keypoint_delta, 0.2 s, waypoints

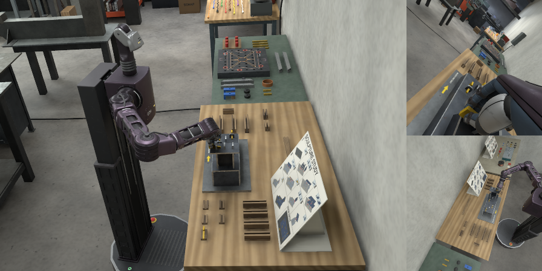R -38 1019 1442, 2 99 11, 9 -11 99, 0, tips 13 33 103, 20 45 105, 6 46 105, -8 34 51, -17 32 46. Base. Camera 1246, -4 56 83, 100 7 0

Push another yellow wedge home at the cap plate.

R499501499t500499500i500501500m500501500r500500501l501500500 B500500500
